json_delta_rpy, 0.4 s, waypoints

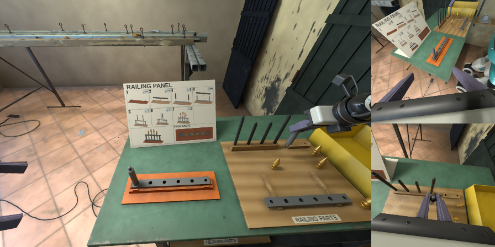R 556 -420 178, 58 -1 -82, -2 -100 0, 19. L 303 351 231, 42 -56 -71, -80 -61 0, 128. Base. Camera 156 -1 526, 78 -1 -63, -1 -100 0

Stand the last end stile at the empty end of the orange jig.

{"right": {"position": {"x": -62.2, "y": 130.6, "z": 23.4}, "rotation": {"roll": 0.5, "pitch": 0.0, "yaw": 10.5}, "grip": 0.00}, "left": {"position": {"x": 0.1, "y": 0.2, "z": -0.2}}}
